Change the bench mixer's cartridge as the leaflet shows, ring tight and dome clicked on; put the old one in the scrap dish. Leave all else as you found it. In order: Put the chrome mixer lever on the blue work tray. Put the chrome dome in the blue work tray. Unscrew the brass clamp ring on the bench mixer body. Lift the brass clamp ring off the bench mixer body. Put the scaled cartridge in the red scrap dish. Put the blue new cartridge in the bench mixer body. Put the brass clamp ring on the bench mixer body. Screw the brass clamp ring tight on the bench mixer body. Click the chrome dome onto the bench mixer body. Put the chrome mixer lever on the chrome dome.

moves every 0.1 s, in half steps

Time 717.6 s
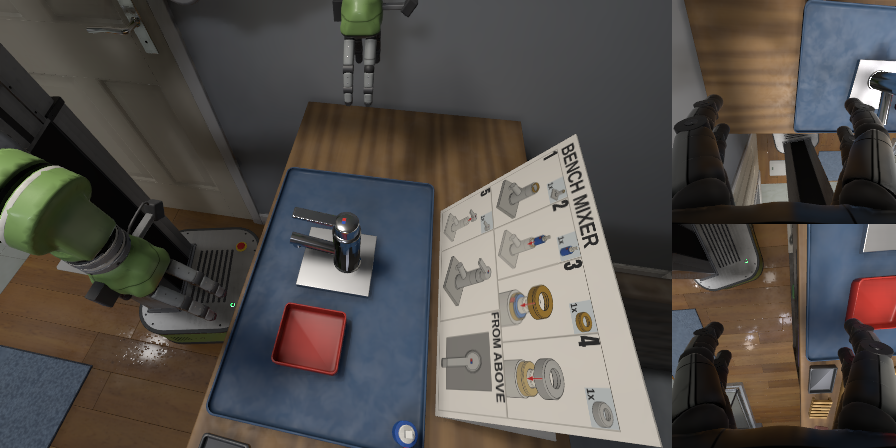C558 R430620291503600502597498477126t518426647i518574647m482574647r482426647e367586329 L508599394505600493483494402126t518574647i518426647m482426647r482574647e432556412

R499498501 L497498500t500499500i500501500m500501500r500499500
R509496508500488497500t500506500i500494500m500494500r500506500 L493498499499484499500t500494500i500506500m500506500r500494500
R525492520497470492500t500512500i500489500m500489500r500511500e500496497 L487500494497460497500t500488500i500512500m500512500r500488500
R543486533496452486500t500511500i500489500m500489500r500511500e500494497 L481500491493440496500t500489500i500512500m500512500r500488500
R553482543493440483500t500509499i500489499m500489499r500511499e501494496 L478500488493432496500t500491500i500511500m500511500r500489500
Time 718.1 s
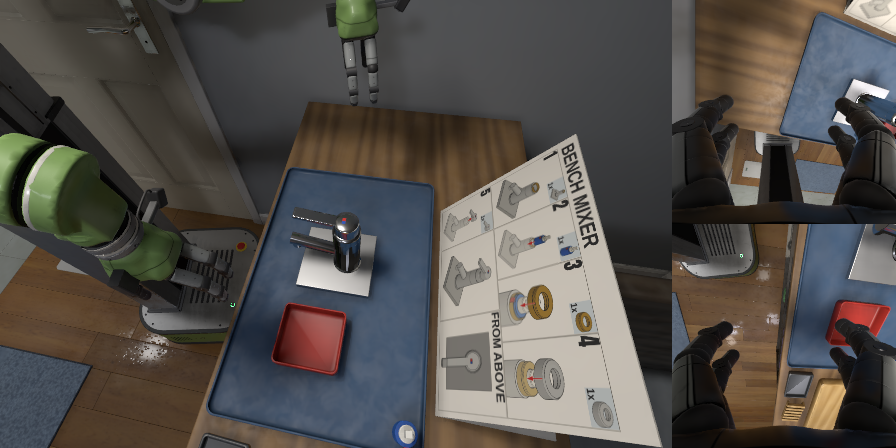C558 R436618296509600501600491501109t518438647i518562647m482562647r482438647e367585328 L506599393509599492513491401107t518562647i518438647m482438647r482562647e429560412

R558480547492434482500t500506500i500489500m500489500r500511500e508504491 L475500489490428496500t500494500i500511500m500511500r500489500e489518498
R561480546490434481500t500505500i500489500m500489500r500511500 L477500487490426496500t500495500i500511500m500511500r500489500
R562482545489434479500t500506500i500488500m500488500r500512500 L477500487488426495500t500495500i500511500m500511500r500489500
R562482545486432479500t500507500i500489500m500489500r500511500 L478500486487428496500t500493500i500511500m500511500r500489500
R561480546485434481500t500508500i500496500m500496500r500504500 L478500488486428498500t500492500i500511500m500511500r500489500
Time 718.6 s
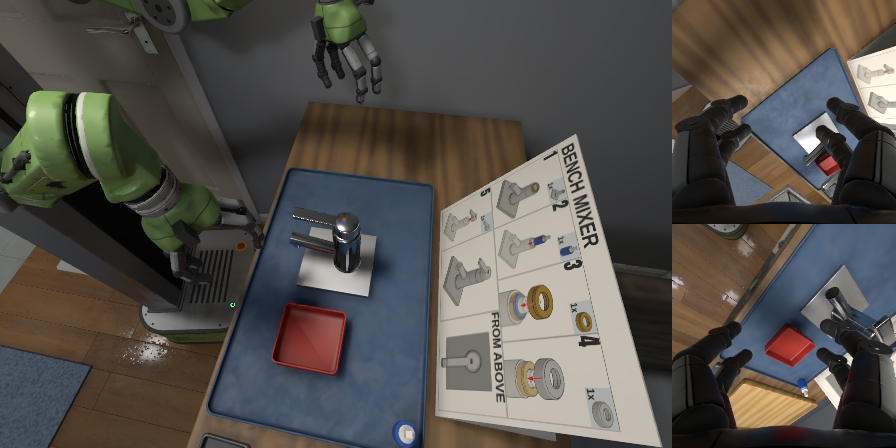C558 R453614307524597500579480558082t518448647i518546647m482546647r482454647e370586326 L501599389518598491569481431082t518553647i518454647m482454647r482546647e421568412

R559480545482434481500t500508500i500495500m500495500r500505500 L478500488483428498500t500491500i500510500m500510500r500490500
R561480546479434481500t500508500i500497500m500497500r500503500 L478502488483428498500t500491500i500505500m500505500r500495500
R561480546479436481500t500501500i500492499m500492499r500508499 L477500487481428497500t500491500i500504500m500504500r500496500
R559480545476438481500t500513499i500474496m500474496r500526496e515500498 L477500487480428498500t500492500e481536497
R559482545474438482500t500502500i500501500m500501500r500499500 L477500487479428500500t500494499i500515497m500515497r500485497
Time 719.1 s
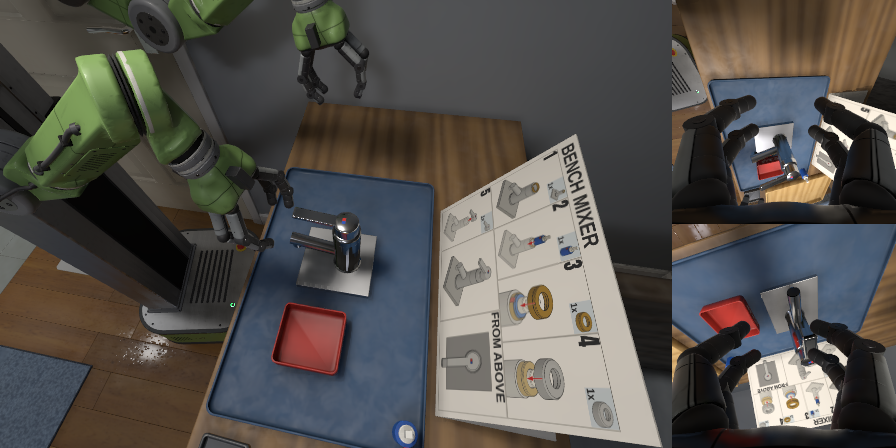C558 R469609319538592500532487594055t518460647i518531645m482531645r482469645e376587325 L496600385527596490596472490061t518539647i518462647m482462647r482538647e415576411

R555482541474442482500i500506501m500506501r500494501 L479500487477430498500t500498500i500501500m500501500r500499500
R550482537477450484500t500496500 L479500487476430500500t500499500i500498500m500498500r500502500
R532490524482466490500i500506500m500506500r500494500 L478502488474430499500
R515494511493484493500 L477500487473430500500
R500498503 L477500487473432500500
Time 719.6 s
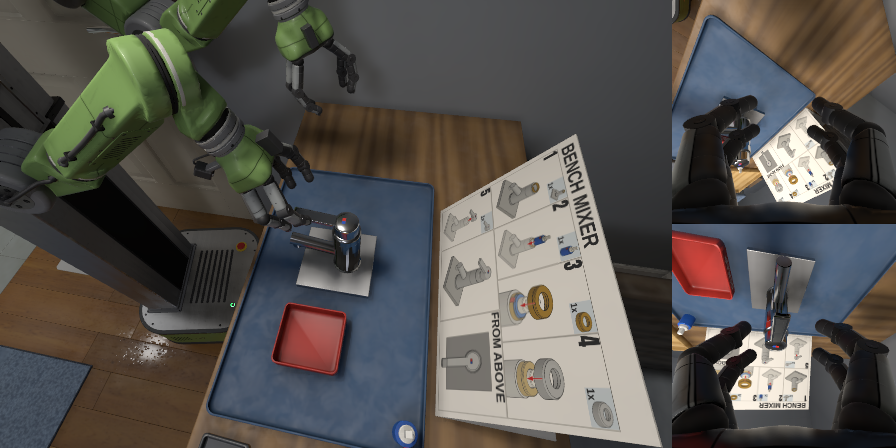C558 R479607325547588500500500600069t518457646i518542647m482542647r482458647e381587326 L491600382535593488581476553058t518537647i518463646m482463646r482537646e409584411

L477500487472432499500
R497498500500500500500 L477500487470432500500
L478500488467432500500
L479500487467432500500
L479502487467434500500
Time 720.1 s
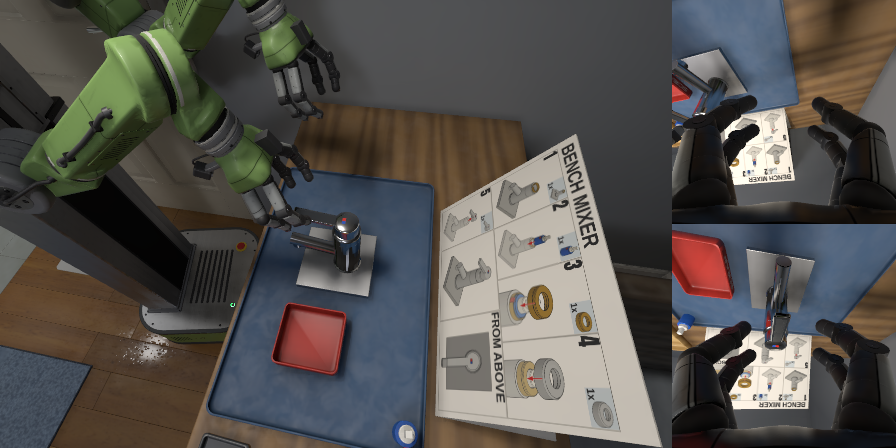C558 R478606325547588500500500600069t518457646i518542647m482542647r482458647e381587326 L486600378543589487535497594058t518537647i518463646m482463646r482537646e402589411

L479500487467436500500
L478500488467442500500
L484500494476458500500
L491500498489480501500
hold
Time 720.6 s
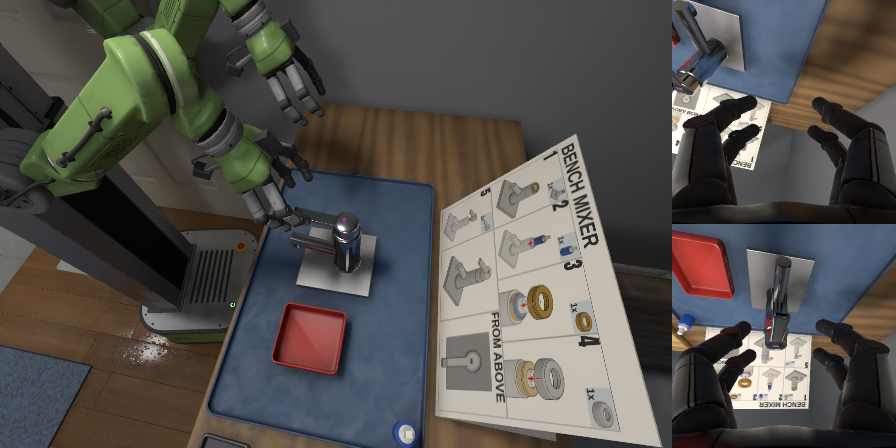C558 R478606325547588500500500600069t518457646i518542647m482542647r482458647e381587326 L483600376548587486500516599058t518537647i518463646m482463646r482537646e397592411

hold
hold
hold
hold
R494498500 L496498502
hold
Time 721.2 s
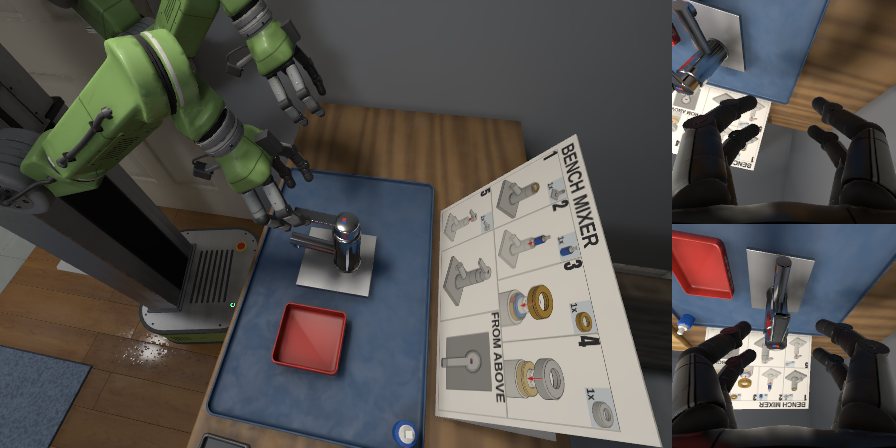C558 R478606325547588500500500600069t518457646i518542647m482542647r482458647e381587326 L483600376548587486500515599058t518537647i518463646m482463646r482537646e397592411

L496498502
hold
R499498501
B501499498
B506491488
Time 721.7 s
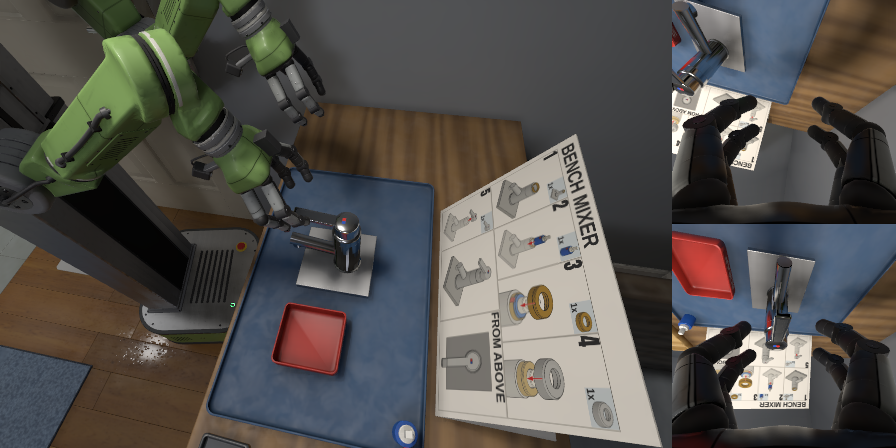C558 R478606325547588500501500600069t518457646i518542647m482542647r482458647e381587326 L483600376548587486500516599058t518537647i518463646m482463646r482537646e397592411

B513477471
L503500494500500500500 B521463455
B525456445
B525456445
B521463453
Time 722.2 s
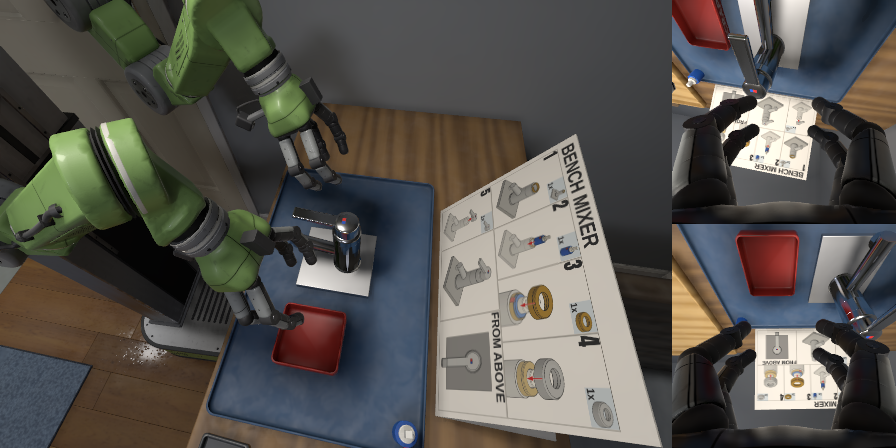C558 R480607283546589492517499598069t518457646i518542647m482542647r482458647e383587304 L493601333544587479517515597058t518537647i518463646m482463646r482537646e412592386

B514476470
hold
hold
hold
hold
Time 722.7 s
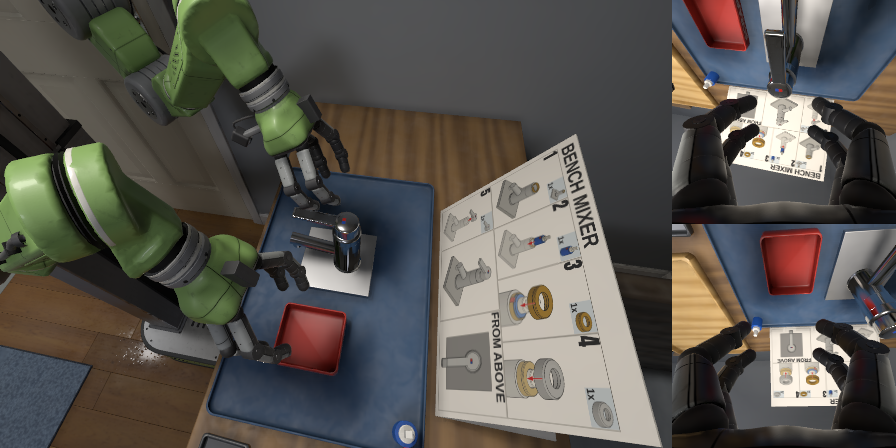C558 R477605278546588490521500598069t518457646i518542647m482542647r482458647e382587297 L492600327544586476520516597058t518537647i518463646m482463646r482537646e416593378

hold
hold
hold
hold
hold
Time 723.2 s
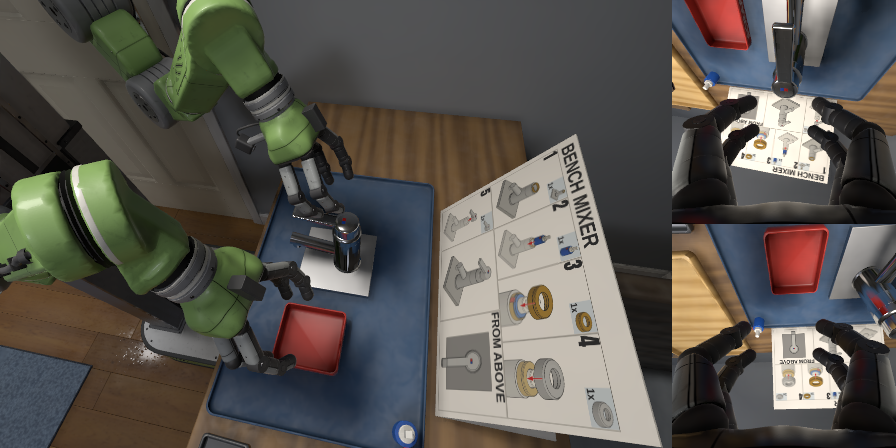C558 R478607276546588491521500598069t518457646i518542647m482542647r482458647e382587297 L493600325544587477520515597058t518537647i518463646m482463646r482537646e416592377

hold
L507516498509500511500t500498500i500502500m500502500r500498500
L518536486518500522500t500495500i500505500m500505500r500495500
L524546479523502529500t500495500
L523548480523502529500t500495500i500505500m500505500r500495500
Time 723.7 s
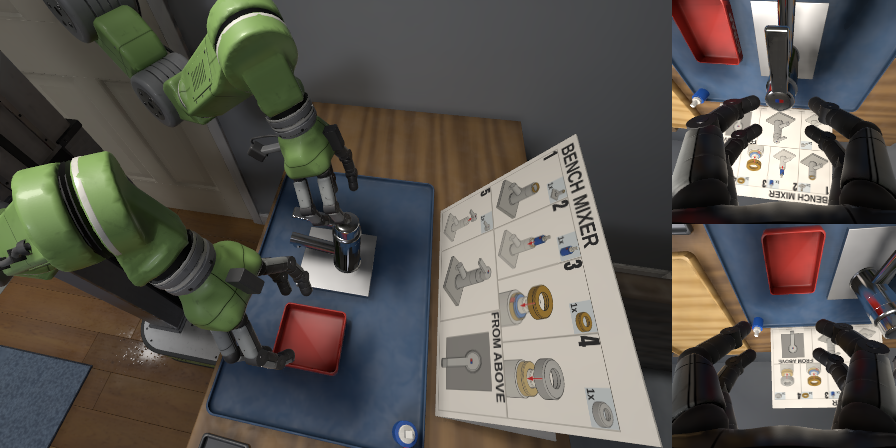C558 R478606277546588490521500598069t518457646i518542647m482542647r482458647e383587297 L496608323530595488519507598050t518533647i518467646m482467646r482533646e423588372

L518546486520502526500t500495500i500505500m500505500r500495500
L510546492515500519500t500495500i500505500m500505500r500495500
L501538499508500510500t500494500i500505500m500505500r500495500
L497530500t500494500i500505500m500505500r500495500
L497514503t500494500i500505500m500505500r500495500
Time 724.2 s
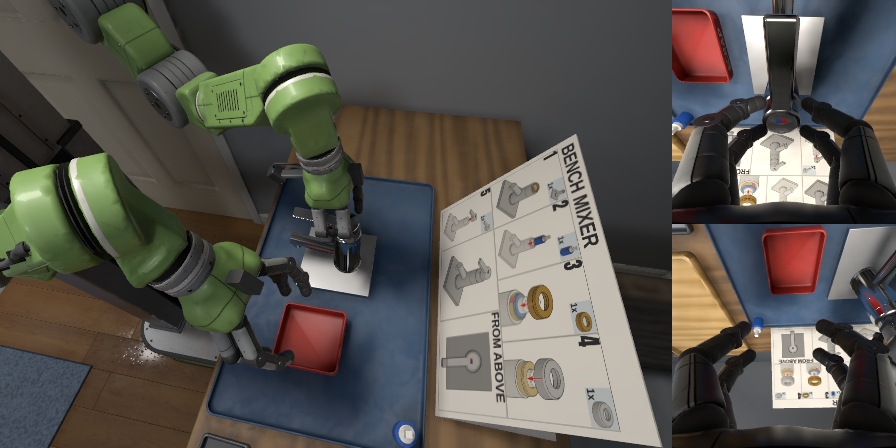C558 R478606277546588490521500598069t518457646i518542647m482542647r482458647e382587297 L498618322519598497519500598035t518525647i518474647m482473647r482526647e429584367

L499504501t500494500i500505500m500505500r500495500
Lt500494500i500505500m500499500r500495500
Lt500494500i500505500m500499500r500495500
Lt500494500i500499500r500495500
Lt500500499i500499500r500495500
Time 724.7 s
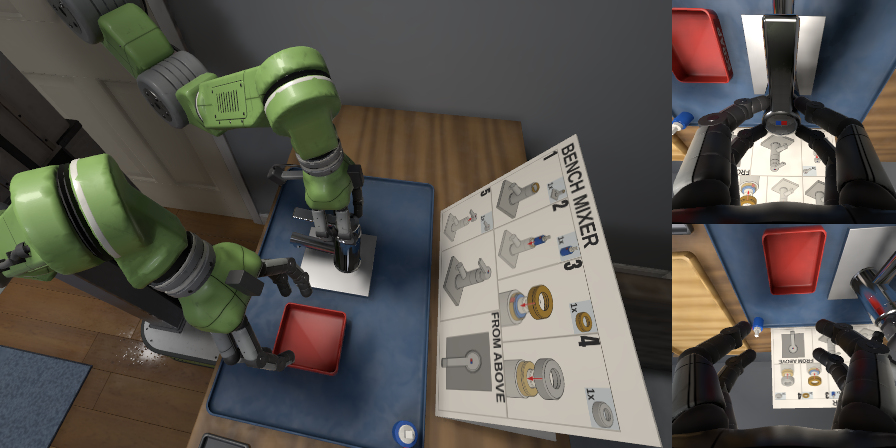C558 R478606277546588490521500598069t518457646i518542647m482542647r482458647e382587297 L498618322519598496519500598025t518517647i518476647m482473647r482520647e429585367

Lt500494497i500511496m500510497r500492497
Lt500488495i500522493m500520494r500485494
L499500501i500520493r500484493
L499496501i500517494m500517495r500483493
L500484503
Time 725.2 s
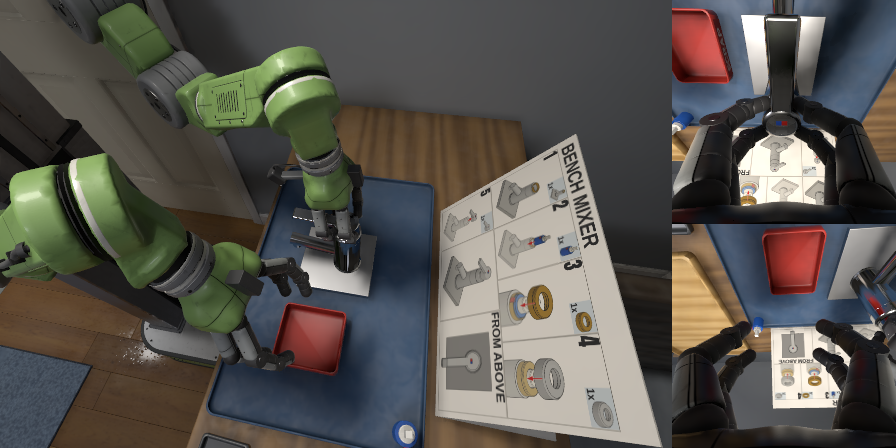C558 R478606277546588490521500598069t518457646i518542647m482542647r482458647e382587297 L498618322519598496519500598020t519515646i518479646m482476646r482519646e429585368

L500472503
L499462504t499489496i500517494m500518495r500482493
R499498504 L499462513t499488495i500520493m500520494r500479492
R506498524500496503500 L498472541t499486494i500522491m500523492r500477490
R513500549500490506500 L497486572500500503500t499491496i500516494m500517494r500483493
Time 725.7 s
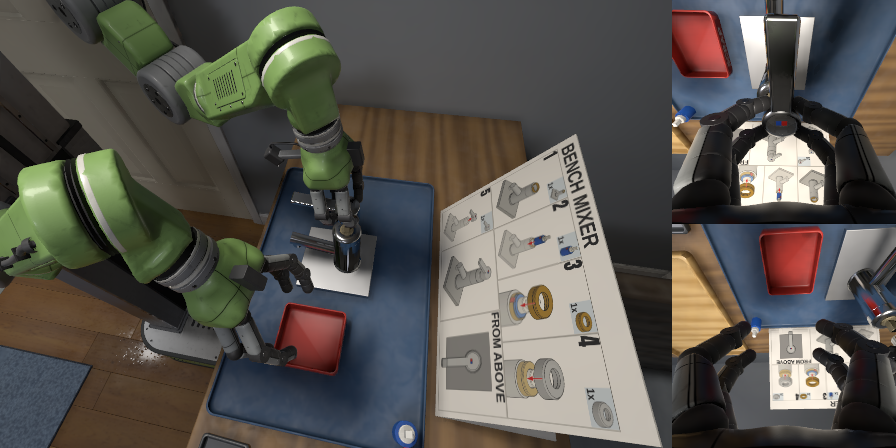C558 R479606279545589491519500598069t518457646i518542647m482542647r482458647e383587297 L498611327519598496519500598019t519515646i518480646m482476646r482519646e430583368

R522500577499484507500 L497504596t499490496i500517494m500518494r500482493
R528498595500480508500 L498518603500500503500t499488495i500519493m500520493r500479492
R531498606502476510500 L498546598t499486494i500522492m500523492r500477490
R533500607502476510500 L499570582502500504500t499485493i500523491m500524491r500476489
R532502604503476508500 L498590562
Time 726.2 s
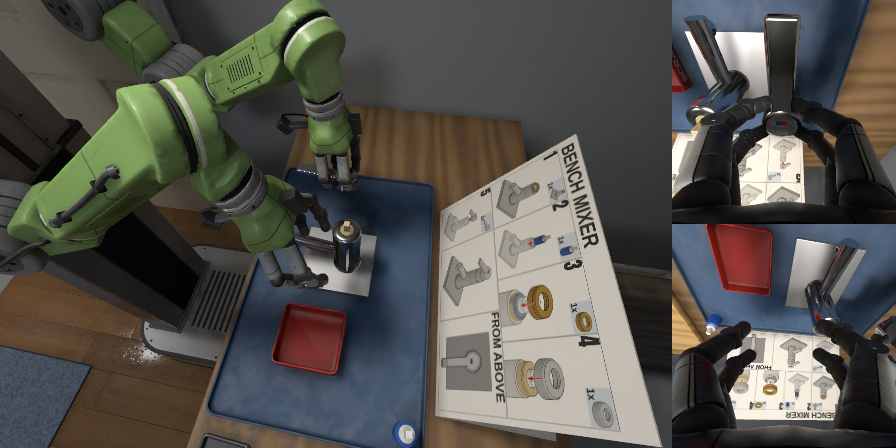C558 R487607304538592499501501600069t518457646i518542647m482542647r482458647e393584300 L498622350516599496519501598018t519514646i518480646m482476646r482519646e424590381

R531500600503478508500 L497598548r500477490
R524500584503480505500 L496602540501500501500
R516498563504484504500 L496600537
R507498534 L496592531
R501498511 L497580524500498500500
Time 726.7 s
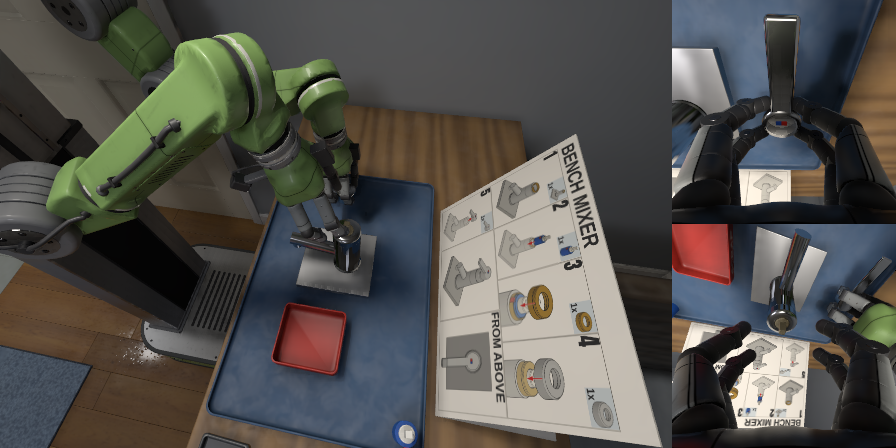C558 R492607321534594505488499599069t518457646i518542647m482542647r482458647e402581304 L498647360515599497519500598018t519514645i518480646m482476646r482519646e417596387

L498560514
L499540504
L497520500
hold
hold
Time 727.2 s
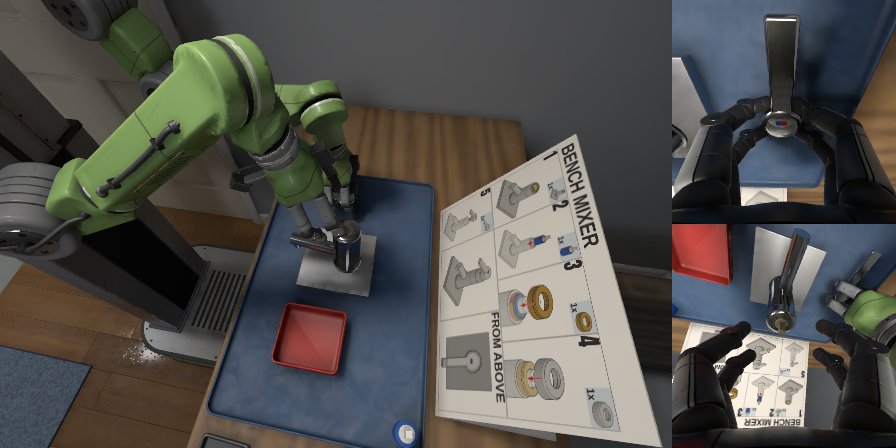C558 R492607321534594506488498599069t518457646i518542647m482542647r482458647e402581304 L498655361514599497519500598018t519514645i518480646m482476646r482519646e416597388

L499498499
hold
hold
R499498499 L499498499
R500498497 L500498497
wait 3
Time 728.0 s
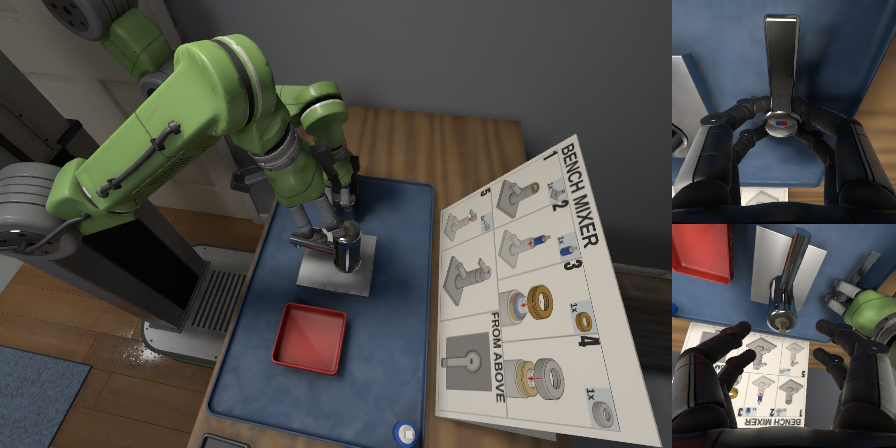C558 R492607320534594506488498599069t518457646i518542647m482542647r482458647e402581304 L498655360515599497519500598018t519514645i518480646m482476646r482519646e416597387

R508516500495498514500t500505500i500495500m500495500r500505500
R520534502493498529500
R529542504493498537500t500505500i500495500m500495500r500505500
R529544504493500537500t500505500i500495500m500495500r500505500
R524544503495500530500t500505500i500495500m500495500r500505500
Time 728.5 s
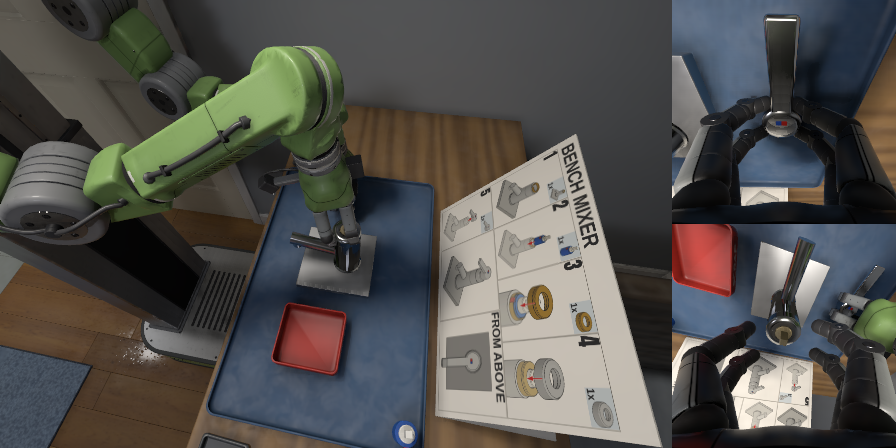C558 R497616321511599502487500599058t518463646i518537647m482537647r482463647e416574307 L498655360515599497519500598018t519514645i518480646m482476646r482519646e416597387

R516544501496498523500t500505500i500495500m500495500r500505500
R506538500498498511500t500505500i500495500m500495500r500505500
R499528499499500504500t500505500i500495500m500495500r500505500
R494516500t500505500i500495500m500495500r500505500
Rt500505500i500495500m500495500r500505500
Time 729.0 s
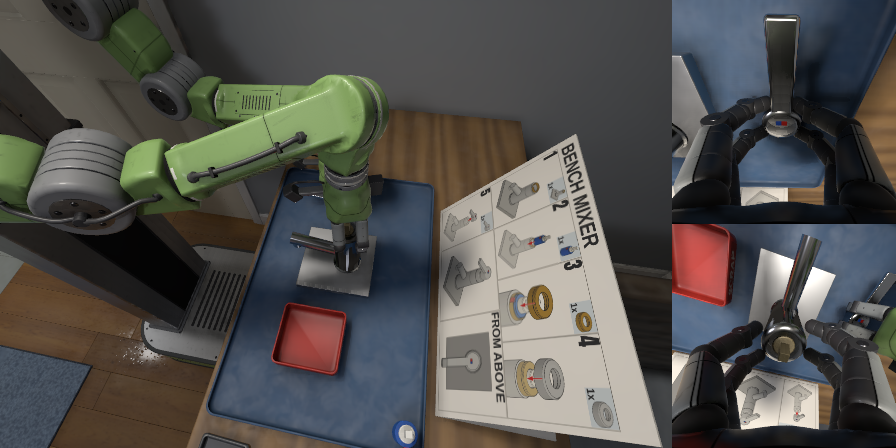C558 R498625321499600499487501599043t518471647i518530647m482530647r482470647e423572308 L498655361515599497519500598018t519514645i518480646m482476646r482519646e416597388

Rt500505500i500495500m500495500r500505500
R499498499501500499500t500505500i500495500m500495500r500505500 L499498499
Rt500499500i500495500m500499500r500500499 Lt499486494i501523491m501524491r501478491
Rt500503499i500496499m500495499r500505499
Rt500510497i500485496m500484496r500515496 Lt499490496i501517494m501519494r501483494
Rt500518494i500477491m500475491r500525492 L497498500500502500500t500496498i500506498m500507498r500494498
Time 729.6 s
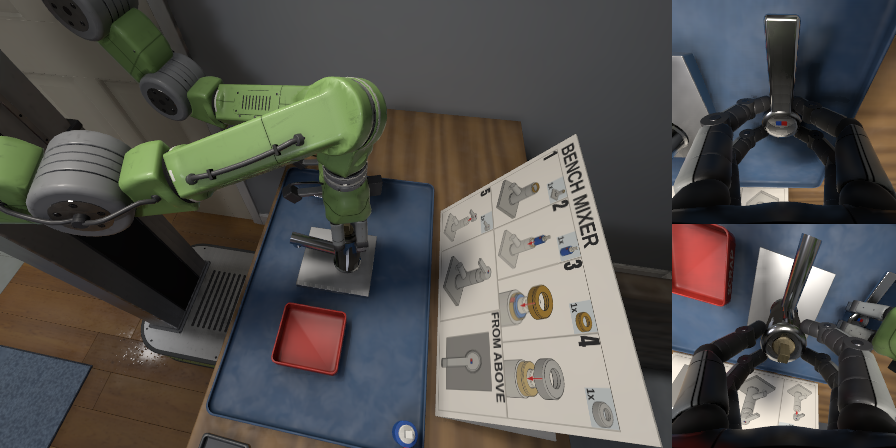C558 R498625321500600500487500599035t519475646i518525647m482526647r482473647e423573308 L498655360515599497519500598018t519514646i518480646m482476646r482519646e416597387

Rt500519493i500473489m500473489r500528489 Lt500501500i500499500m500499500r500501500
Ri500474490r500527490 Lt500501500i500499500
R497496500m500474490 Lt500501500i500498500m500498500r500501500
R497482500 Lt500502500i500498500m500498500r500501500
R497468500 L499494499t500508500i500494500m500494500r500505500
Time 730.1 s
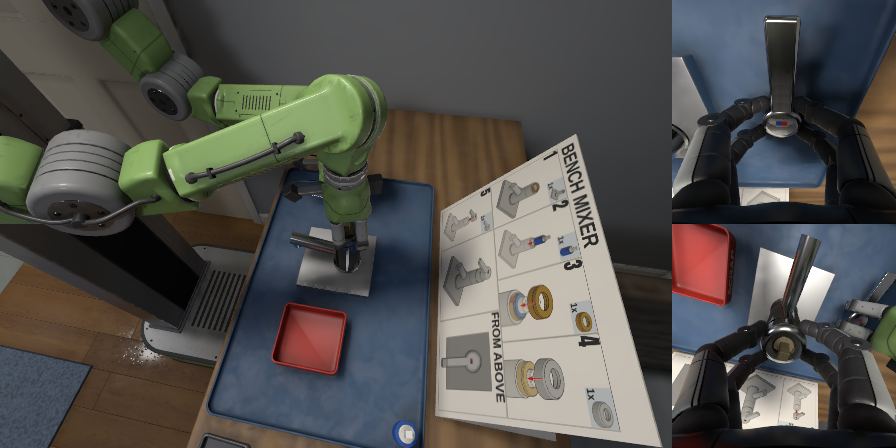C558 R499623321500600500486500599031t519477646i518524646m482525646r482474646e423573308 L498655360514599497519500598025t519518646i518477646m482473646r482522646e416597388

R497460500 L497476500t499517500i500487500m500488500r500512500
R497462500 L497456500500504500500t499521500i500483500m500484500r500518500
R497460500 L498444496503526497500t499517500i500486500m500486500
R500462494 L498442490505552497500t500509500i500493500m500493500
R504470474500504500500 L496444486508570494500m500499500
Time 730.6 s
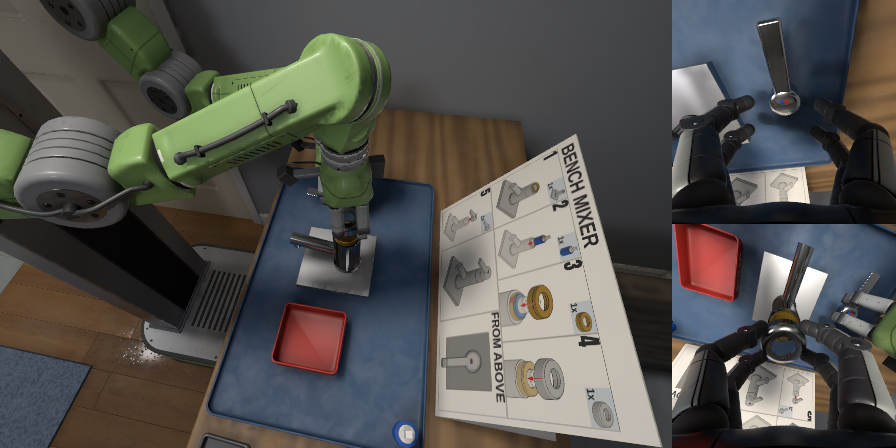C558 R499613320500600500487500599031t519477646i518524646m482525646r482474646e424568308 L498643359516599495543497590064t518540646i518460647m482457647r482540646e416596387

R510478447500506500500 L495450485508576494500m500503500
R516488420500510500500 L495452485510578492500
R520498403500512500500 L496452486511578494500m500502500
R522516398499514501500 L495452485512578492500
R519536404499514501500e516500461 L498452485511576491500e505492494
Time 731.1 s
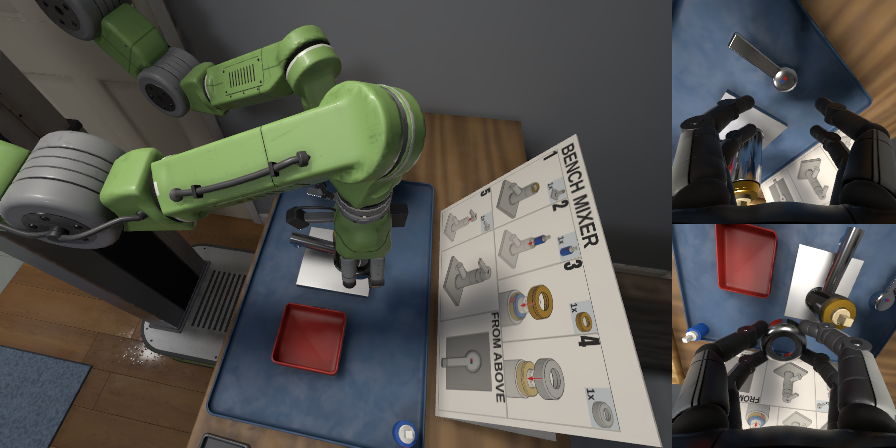C558 R504614298499600500497500600031t519477646i518524646m482525646r482474646e428566300 L497631355518598492590486542064t519541646i518460647m482459647r482540646e417594386

R517556416499514499500 L496454486511576491500e510490492
R513574428499514499500 L496454486511576491500e511488494
R510588444499514499500 L493456483511578491500e510486492
R507594453500514497500 L495460482512576489500e508484491
R506598460500514497500 L495462479514576488500e508484491
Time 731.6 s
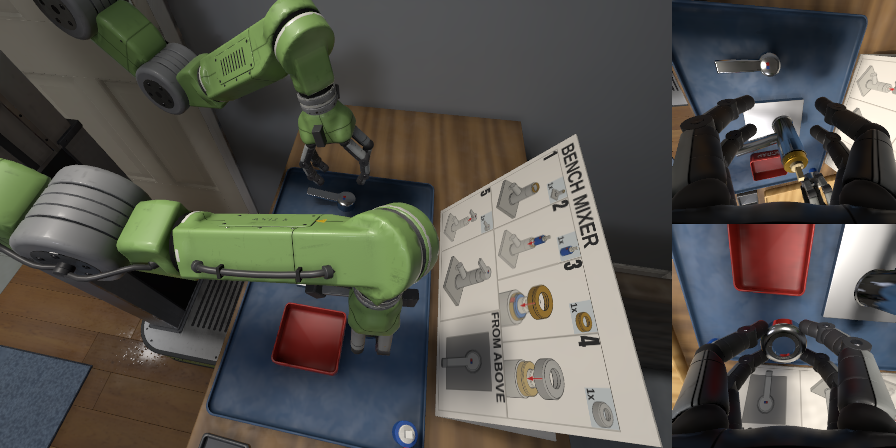C558 R508635282499600500509500600031t519477646i518524646m482525646r482474646e431570292 L497620351521597489594477475064t519541646i518460647m482459647r482540646e418591385

R507598463500512497500 L493464478514576488500e507484490
R507590468500510497500 L493468475514576488500e505484491
R504578474498510496500 L496470475514576488500
R502558486 L493472472515576486500
R498540496 L493474472515576486500
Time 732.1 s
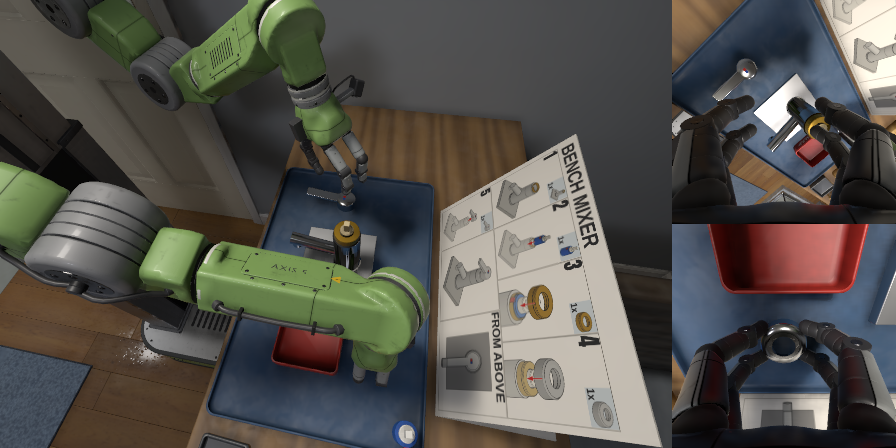C558 R509655275499600500516500599031t519477646i518524646m482525646r482474646e435572288 L496612344523596487554476420064t519541646i518460647m482459647r482540646e419587383

R499518501 L493478469515576486500
L493482466513576485500
L491484462515574484500
L489488461515574484500
L492490461516574482500
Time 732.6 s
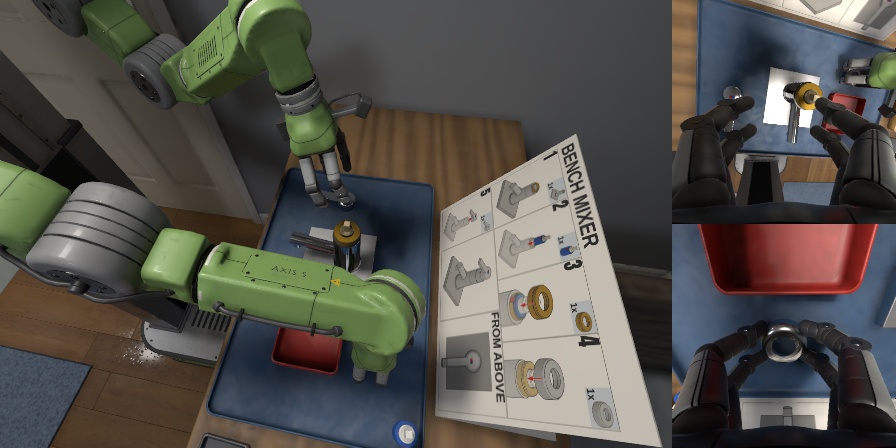C558 R509656275500600500516500599031t519477646i518524646m482525646r482474646e436572288 L494608334526595483489486402064t519541646i518460647m482459647r482540646e419584380

L492494458518574483500
L492494458515570484500
L491496462513562485500
L493498478508538491500
R496498502 L497498492
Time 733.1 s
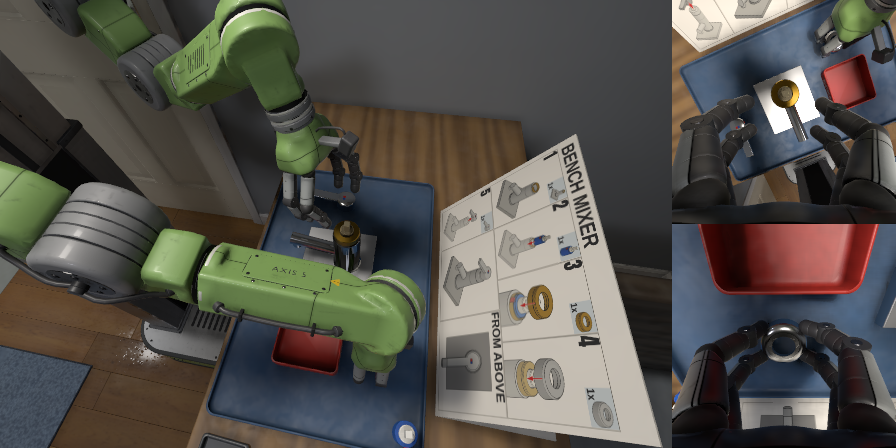C558 R509656275500600500516500599031t519477646i518524646m482525646r482474646e436572288 L493608325528594481443500418064t519541646i518460647m482459647r482540646e418583377

hold
L499498501499500499500
L497498503
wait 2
Rt499517494i501475490m501474490r501526490
Ri501475490m501474490r501526490
Ri501475490m501474490r501526490 L497498503
R497498503i501475490m501474490r501526490
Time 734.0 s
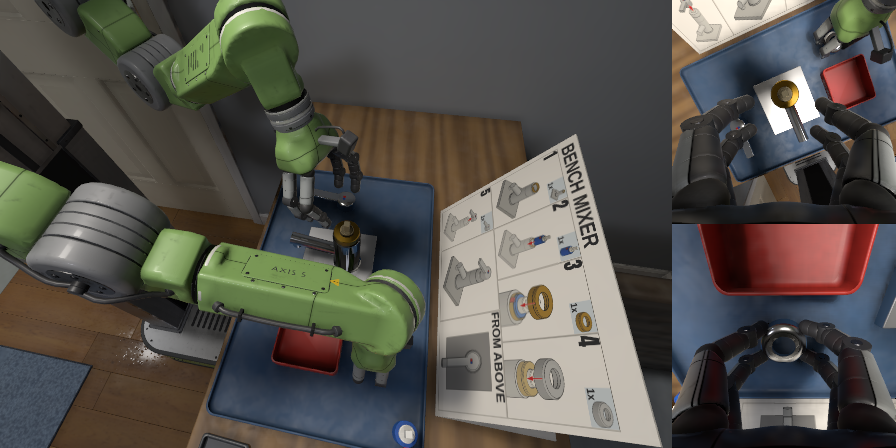C558 R509656275500600500516500599031t519477646i518524646m482525646r482474646e436572288 L493607325528594481443500418064t519541646i518460647m482459647r482540646e418583377

Ri501475490m501474490r501526490
Ri501475490m501474490r501526490
Ri501475490m501474490r501526490 L499500501
Rt500509497i501487496m501486496r501514496 L504508498506502505500t500495500i500505500m500505500r500495500
Rt500501500i500499500m500499500r500501500 L514524491515506516500
R497498500500502500500t500499500i500501500m500501500r500499500 L520536483520510526500t500495500i500505500m500505500r500495500
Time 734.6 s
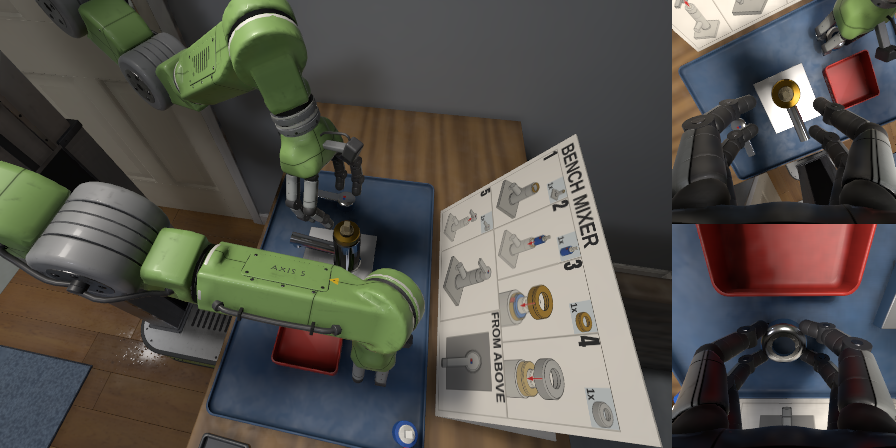C558 R509656276500600499516501599033t519476646i518525646m482526646r482474646e436572288 L494610325523596485441501419058t519537646i518463647m482462647r482537646e422581375

Rt500499500i500501500m500501500r500499500 L523542480523512529500t500496500i500505500m500505500r500495500
Rt500498500i500501500m500501500r500498500 L523542483521512527500t500496500i500505500m500505500r500495500
Rt500498500i500502500m500502500r500498500 L518544486517510523500t500496500i500505500m500505500r500495500
R496488502t500491500i500509500m500508500r500491500 L510542492511506515500t500496500i500505500m500505500r500495500
R496468502t499491500i500510500m500509500r500493500 L501536499t500496500i500505500m500505500r500495500
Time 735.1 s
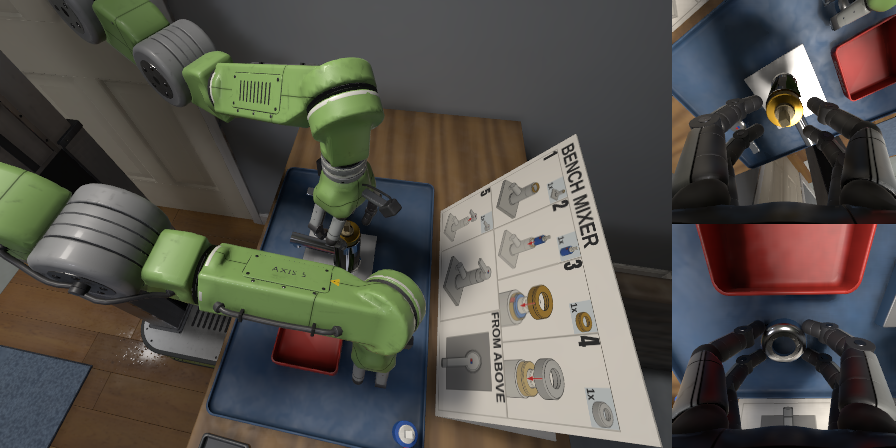C558 R509656275500600500517500598041t519471646i518529646m482529647r482470646e435573289 L499622321500600500434500425046t519532646i518470647m482469647r482531647e436571365

R486450501498500496500t499494500i500507500m500507500r500495500 L496522502t500496500i500505500m500505500r500495500
R466436499497500489500i500502500m500502500 L495508503499500499500t500496500i500505500m500505500r500495500
R443430497496502483500 Lt500496500i500505500m500505500r500495500
R432426495495504479500 L497498503t500496500i500505500m500505500r500495500
R425426494494506476500 Lt500496500i500505500m500505500r500495500
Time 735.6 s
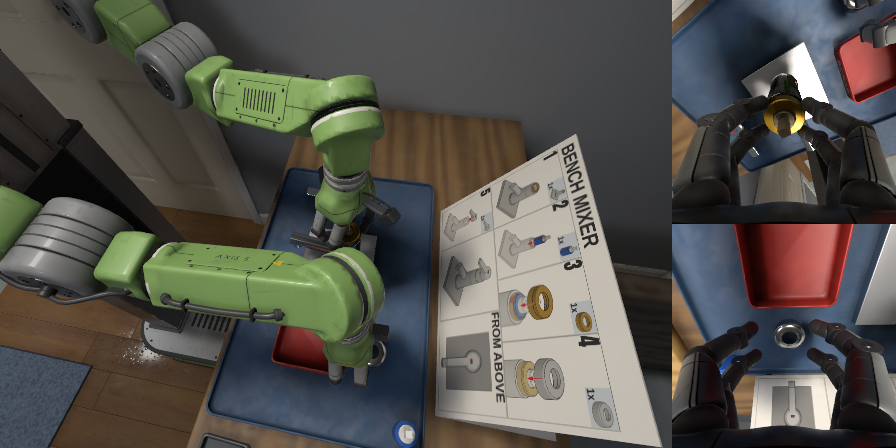C558 R500640275512599497519501598054t518465646i518535646m482535647r482465646e417582291 L499625321500600500434500425033t519526646i518476647m482476647r482524647e436573365

R425426494494506476500 Lt500501500i500501500m500505500r500495500
R427426494494506476500 Lt500499500i500503499m500502499r500498499
R427428494494506476500 Lt500493498i500512496m500511496r500489496
R427428494494506476500 Lt500487496i500519493m500518493r500482493
R427430494494506476500 Lr500482494
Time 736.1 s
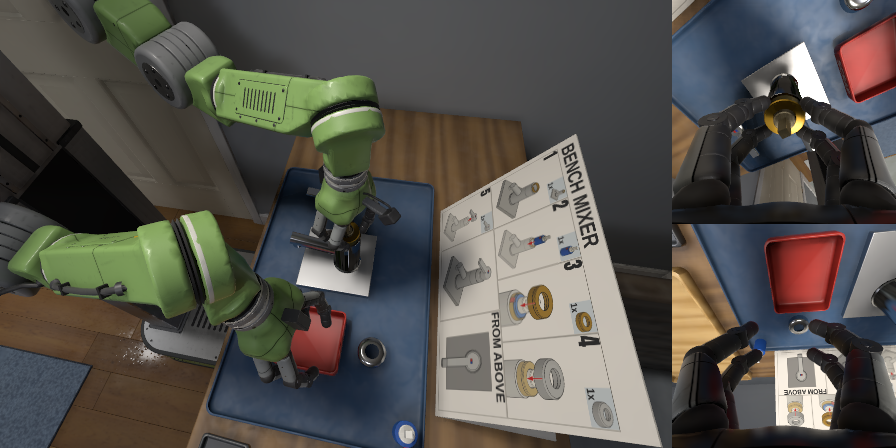C558 R482621272534594491524501597054t518465646i518535646m482535647r482465646e390588295 L499625321500600500434500425030t519524646i518478646m482479646r482522646e436572365

R435436495495504479500
R447450496495504485500
R467466497497502489500 Lm500515495
R484484499
hold
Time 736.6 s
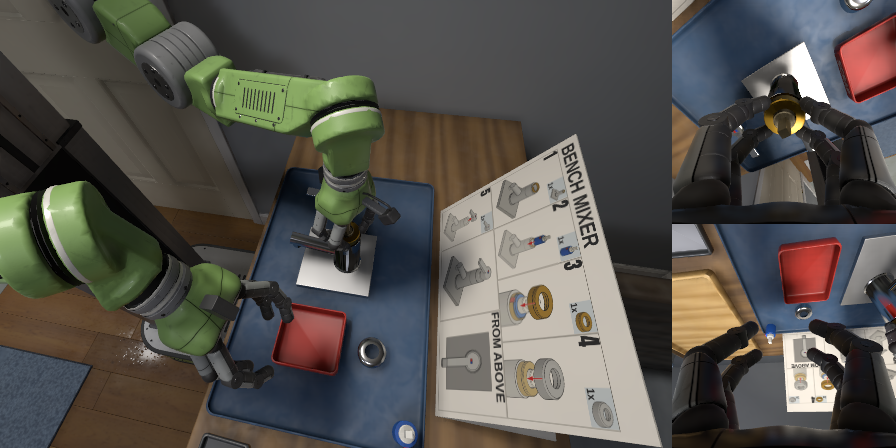C558 R471610271546588487527500596054t518465646i518535646m482535647r482465646e376589298 L499625321500600500434500425029t519523646i518478646m482480646r482521646e436573365

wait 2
Lt499487496i500520493m500518494r500480493
Lt499485495i500523491m500521492r500477491
Lt499484494i500525490m500522491r500476490
Lt500486495i500522492m500519493r500479492
Lt500484494i500524490m500522491r500476490
hold
L500498500500494500500
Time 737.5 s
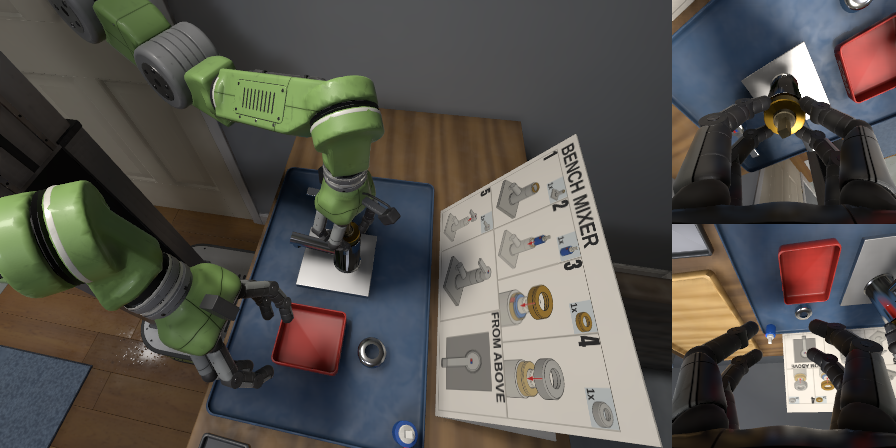C558 R471610271545588487527500596054t518465646i518535646m482535647r482465646e377589298 L499625321500600500434500425028t519523646i518479646m482481646r482521646e436573365

L500498500500482500500
L500496500500464500500
L500496500500444500500
L500496500500418500500
L500496500500398500500
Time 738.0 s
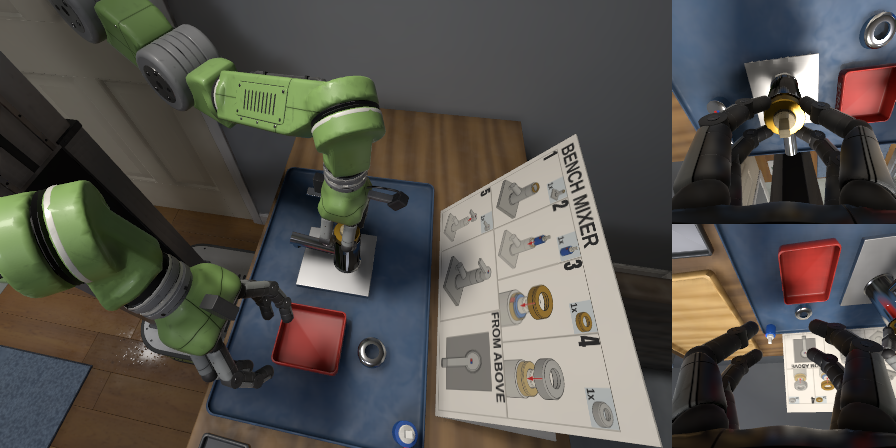C558 R471610271545588487527500596054t518465646i518535646m482535647r482465646e377589298 L498625321499600500476500403028t519523646i518479646m482481646r482521646e436573365

L501496501500388500500
L501496501501386499500
L500498503501388499500
L500496503500386497500
L502496504499386499500
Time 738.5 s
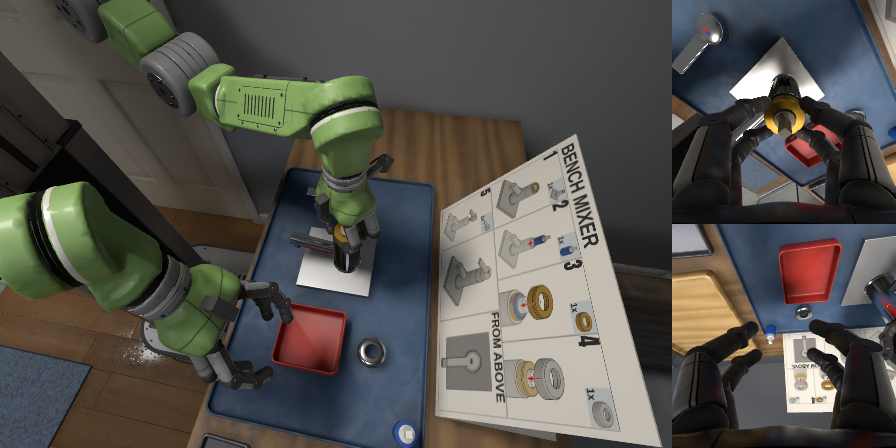C558 R471610271545588487527500596054t518465646i518535646m482535647r482465646e377589298 L498625321500600500568500427028t519523646i518479646m482481646r482521646e436576364

L502496504500386500500
L502496504500386500500
L502498504500386500500
L500498506500386500500i501524491r501477491
L500498506500386500500
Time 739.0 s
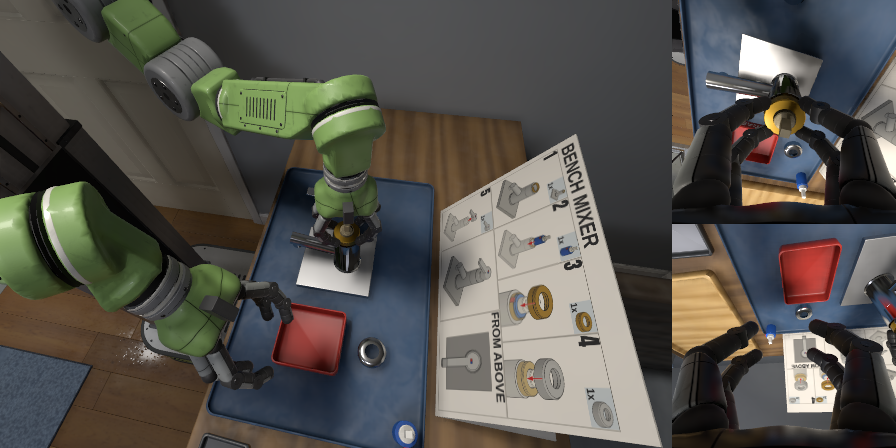C558 R471610271545588487527500596054t518465646i518535646m482535647r482465646e377589298 L499625320500600500599500517028t519523646i518479646m482480646r482521646e437578364

L500498506500386500500
L497496506500386500500
L497498506500386500500
L497498506500388500500
L497496506500386500500
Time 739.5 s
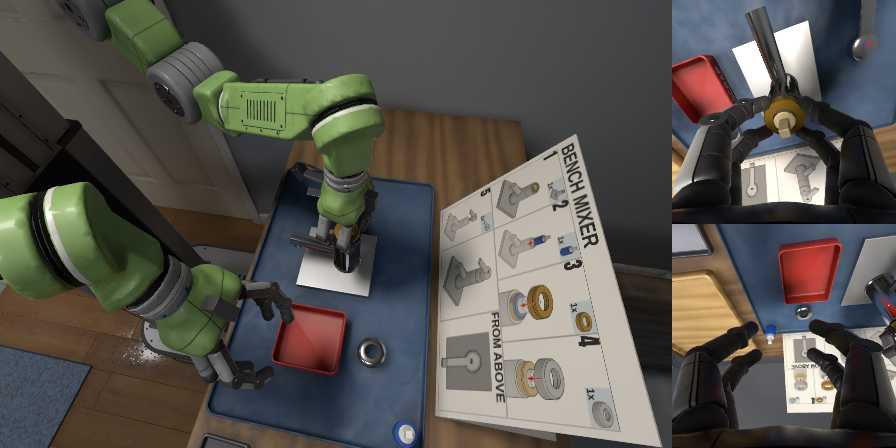C558 R472610271545588487527500596054t518465646i518535646m482535647r482465646e377589298 L499625321500600500540500592027t520522645i518479646m482480646r482521646e437579364

L497498506500386500500
L497498506500386500500
L496498504499386501500
L496498504499386501500
L496498504500386500500
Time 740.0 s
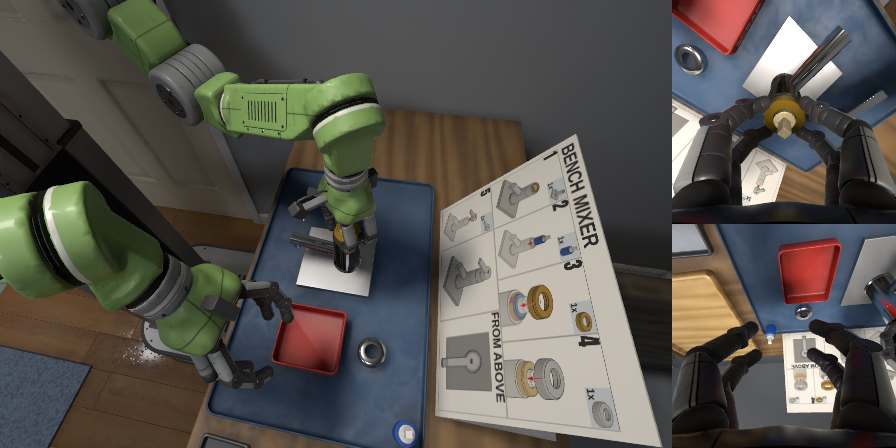C558 R472610271545588487527500596054t518465646i518535646m482535647r482465646e377589298 L499625321500600500445500583028t520522645i518479646m482480646r482521646e437580364

L496498504500386500500
L495498503500394500500i501524490m501522491r501477491
L496498502500430500500i501524490m501522491r501477491
Li501524490m501522491r501477491
L496498502499494501500t498485495i501524491m501522491r501477491
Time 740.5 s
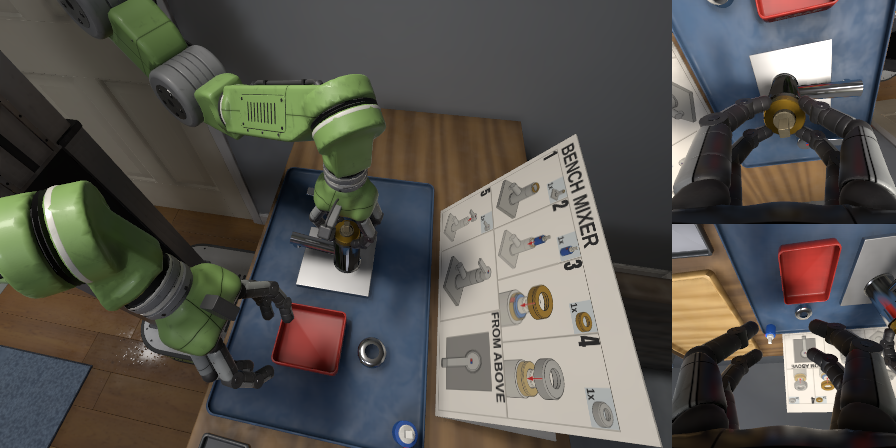C558 R471610271545588487527500596054t518465646i518535646m482535647r482465646e377589298 L499625321501600500407500537027t520522645i518479646m482480646r482521646e437581364

Lt498487495i501521492m501519492r501479492
Lt498485495i502524491m502522491r502477491
Lt499488496i501518494m501517494r501482494
Lt500496499i500507498m500506498r500494498
Lt501500500i500499500m500499500r500501500
L496498502500502500500t500501500r500501500
Lt500502500i500499500m500499500r500502500
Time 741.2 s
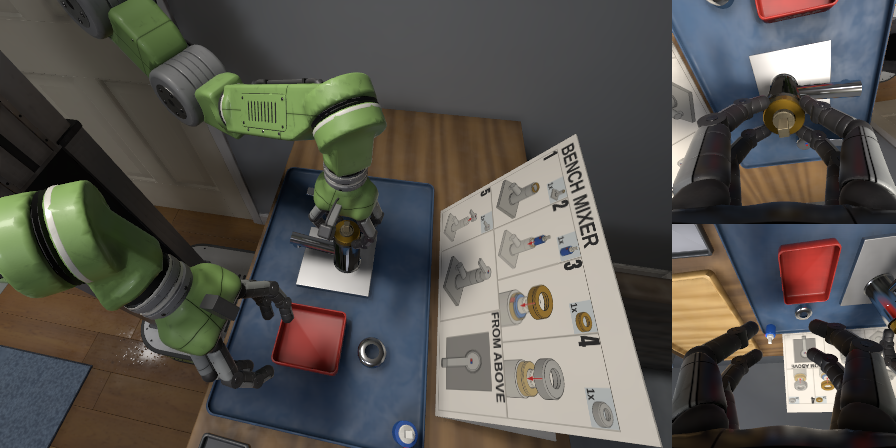C558 R471610271545588487527500596054t518465646i518535646m482535647r482465646e377589298 L499625321500600500407500537031t520524646i518476647m482478646r482522646e437581364

L499498501500504500500t500503500i500499500m500499500r500502500
L499498501500510500500t500505500i500495500m500495500r500506500
L497498503500532500500i500494500m500493500r500507500
L497498503500556500500t499502500r500505500
L497498503500582500500i500498500m500497500
